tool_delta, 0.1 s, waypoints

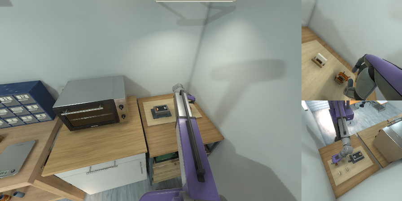R 340 682 729, 13 99 -7, 97 -12 20, 7, tips 18 29 104, 18 66 105, 6 36 87, -9 32 78, -18 33 70. Base. Camera 787, 0 66 75, 100 0 0

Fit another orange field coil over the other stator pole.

R499522520499500500499t500500500i500500500m500499500r500500500l500500501 B501500500
